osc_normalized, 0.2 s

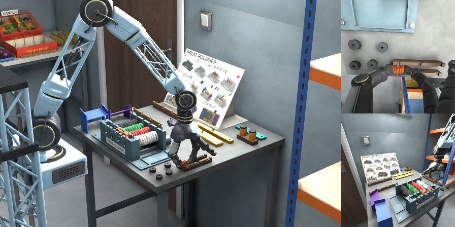R 513 -292 36, 0 0 -100, 100 -4 0, 27, tips 0 -27 176, 30 124 158, 0 24 178, -30 124 158. Base. Camera -761 -1801 1104, 57 72 -40, 78 -62 0

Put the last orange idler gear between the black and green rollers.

[0.000, 0.000, 0.000, 0.000, 0.000, 0.000, 0.86, 0.000, 0.025, -0.006, 0.000, -0.025, 0.025, 0.000, -0.034, -0.015, 0.000, -0.049, 0.042, 0.000, 0.000, 0.000]
